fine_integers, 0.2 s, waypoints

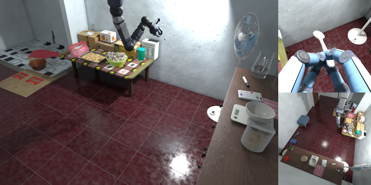R 425 -203 560, 69 -33 -64, -71 -45 -54, 0, tips 0 -3 143, 7 0 145, -3 7 145, -9 -1 145. Base. Camera -1268 -936 1172, 70 40 -59, 50 -86 2
42546,-20252,55951,-22263,15665,-12505,0,0,-337,14323,673,-27,14485,-321,653,14547,-910,-85,14485,0,0,0

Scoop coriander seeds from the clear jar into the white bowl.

42491,-20267,55957,-22274,15682,-12521,0,0,2192,12248,-2741,862,11667,-121,-3646,9748,3110,43,10794,-1774,-5738,-1060
